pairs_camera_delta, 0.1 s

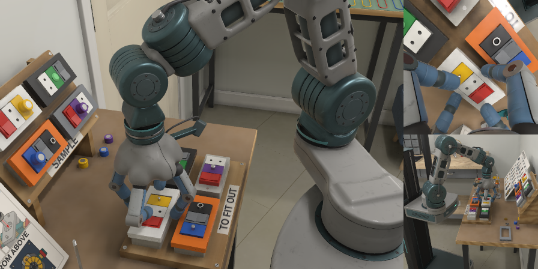R -83 127 757, 2 80 59, -23 58 -78, 48, tips 0 -33 129, 37 0 159, 0 34 127, -37 0 159. Base. Camera 1453, 0 -81 -58

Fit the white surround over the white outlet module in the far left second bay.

position x=+0 y=+0 z=+0 grip=+1 thumb thumb_x=+0 thumb_y=+0 thumb_z=+0 index index_x=+6 index_y=+0 index_z=+0 middle middle_x=+0 middle_y=-1 middle_z=+0 ring ring_x=-9 ring_y=+0 ring_z=+1 | base forward=+0 left=+0 turn_left=+0.0
